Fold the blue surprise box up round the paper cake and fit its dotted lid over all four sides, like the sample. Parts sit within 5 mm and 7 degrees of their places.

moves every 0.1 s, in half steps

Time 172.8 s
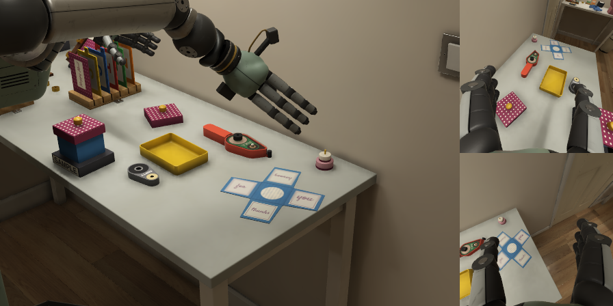C529 R525626525570567524533500405126t500425645i523574647m500574647r477574647e426561453 L436646654578548459455495411126t500576645i523426647m500426647r477426647e318649692

R498498500 L498498500
R498492500 L498494500
R498480500e500482500 L498482500e500482500
R496464500e500464500 L496464500e498466498
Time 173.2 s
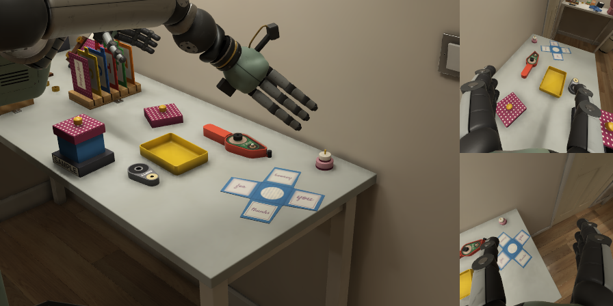C529 R525624525570567524533500405126t500425645i523574647m500574647r477574647e426560453 L436644654578548459455495411126t500576645i523426647m500426647r477426647e318648693

R496452500e500456500 L496452500e502456502
R496450500e500460500 L498450498e505456506
R498454500e500460500 L498454500e504458504
R500458500e502460500 L498460500e500460500
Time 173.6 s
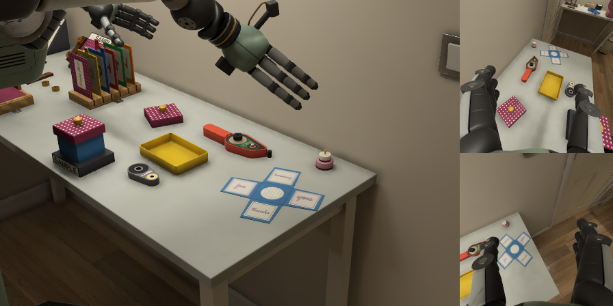C529 R525613525570567524533500405126t500425645i523574647m500574647r477574647e426550453 L435632654578548459455495411126t500576645i523426647m500426647r477426647e319638694

R498460500e502462500 L498462500e498462498
R496464500e502462500 L498464500e498464496
R496476500e504468500 L498474500e495472492
hold
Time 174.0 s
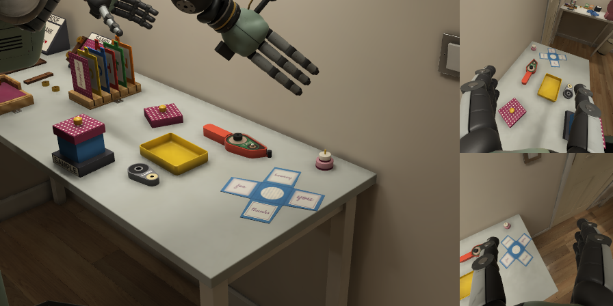C529 R524607525570567524533500405126t500425645i523574647m500574647r477574647e426542453 L436626654578548459455495411126t500576645i523426647m500426647r477426647e318630693

R498498500
hold
hold
L496498500
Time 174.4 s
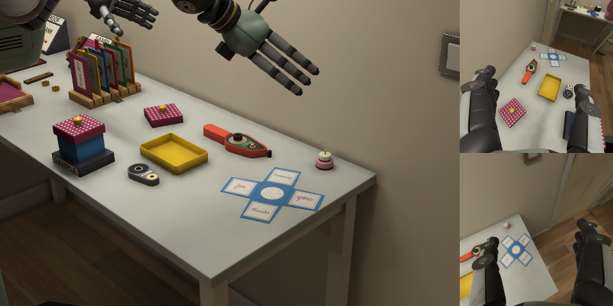C529 R525607525570567524533500405126t500425645i523574647m500574647r477574647e426542453 L436626654578548459455495411126t500576645i523426647m500426647r477426647e318630693

B501498498
B505491488
B512480473
B519468457
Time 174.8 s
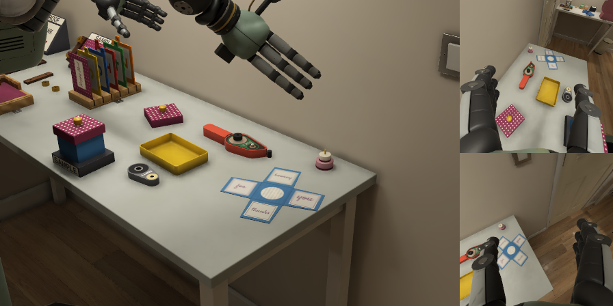C529 R526606514572567519527499404126t500425645i523574647m500574647r477574647e426542448 L444626648576547454450495413126t500576645i523426647m500426647r477426647e327630692

B523459446
B526452437
B528449433
B529447431
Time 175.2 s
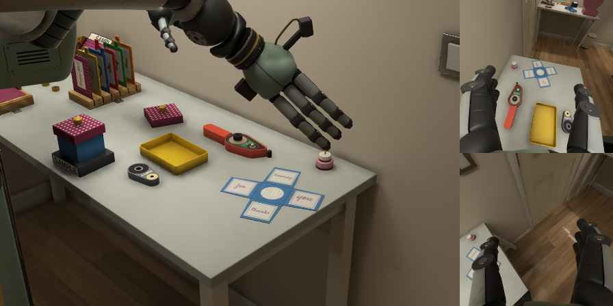C529 R534607469574567505508500400126t500425645i523574647m500574647r477574647e422542426 L480627616565548441434495425126t500576645i523426647m500426647r477426647e370630684

B526451435
B523457442
B519465453
B514476467
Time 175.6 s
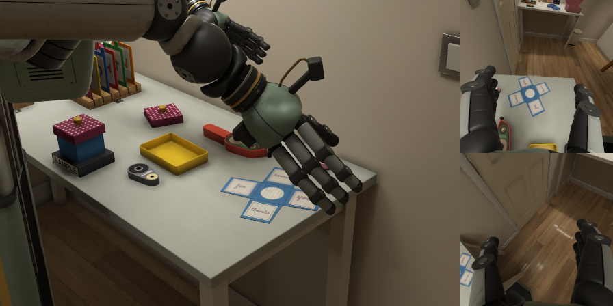C529 R532608431574567494492500400126t500425645i523574647m500574647r477574647e413542407 L503626585554548431423495436126t500576645i523426647m500426647r477426647e408630670

B508487481
hold
hold
hold
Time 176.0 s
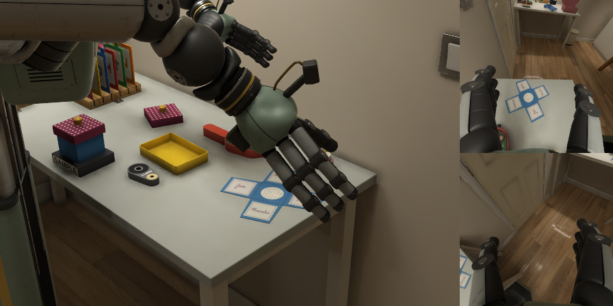C529 R531606428574567492490499401126t500425645i523574647m500574647r477574647e411542403 L505626583553547430422495438126t500576645i523426647m500426647r477426647e414630666

hold
hold
hold
hold
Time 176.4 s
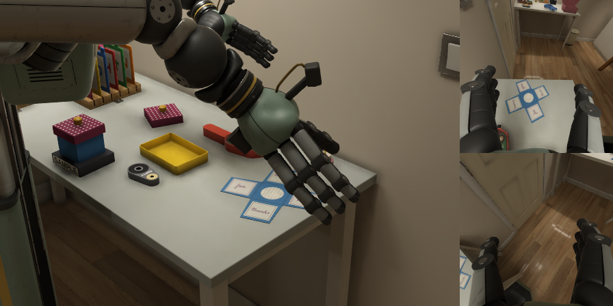C529 R531607427574567492490500401126t500425645i523574647m500574647r477574647e412542403 L505627582553548430422495438126t500576645i523426647m500426647r477426647e415630666

hold
hold
R498498502
R500502502502500500500
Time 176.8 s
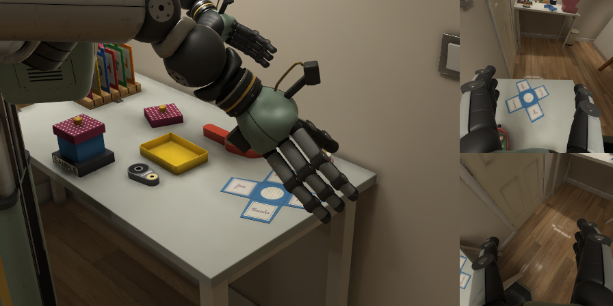C529 R531607428574567492490500401126t500425645i523574647m500574647r477574647e412542403 L505626582553548430422495438126t500576645i523426647m500426647r477426647e415630666

R502506504504500500500
R503512508508502501500
R505516512510502503500e517522489
R507522515512502503500e523530488
